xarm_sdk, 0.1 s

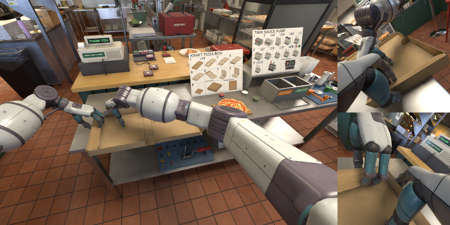R 836 174 26, 8 7 -99, 83 55 11, 119, tips 21 -14 151, 30 124 155, 6 131 155. L 779 282 38, 1 -14 -99, -2 99 -14, 30, tips 22 -35 152, 30 -84 154, 6 -87 154. Base. Head -11 42. Camera 183 -17 612, 72 -15 -67, -20 -98 0
right.set_servo_cartesian([836.2, 173.6, 26.2, 173.8, -0.6, 123.9])
right.set_gripper_position(850)
right.move_thumb(21.1, -13.7, 150.9)
right.move_index(30.3, 124.2, 154.8)
right.move_middle(5.7, 130.7, 154.6)
left.set_servo_cartesian([779.0, 281.8, 37.6, -171.8, 0.5, -179.0])
left.set_gripper_position(215)
left.move_thumb(22.0, -34.7, 152.2)
left.move_index(29.7, -83.9, 153.6)
left.move_middle(6.0, -86.7, 154.3)
base.move(0.0, 0.0, 0.0)
head.move(-11.5, 42.4)

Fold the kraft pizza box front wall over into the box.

right.set_servo_cartesian([834.4, 173.2, 13.6, 172.2, 0.0, 124.9])
right.set_gripper_position(760)
right.move_thumb(19.8, -8.5, 151.9)
right.move_index(31.2, 112.2, 157.8)
right.move_middle(5.6, 130.2, 154.9)
left.set_servo_cartesian([779.4, 280.9, 26.4, -177.5, 0.2, -179.1])
left.set_gripper_position(204)
left.move_thumb(22.3, -35.5, 152.0)
left.move_index(29.7, -83.1, 154.0)
left.move_middle(6.0, -85.5, 154.3)
base.move(0.0, 0.1, 0.0)
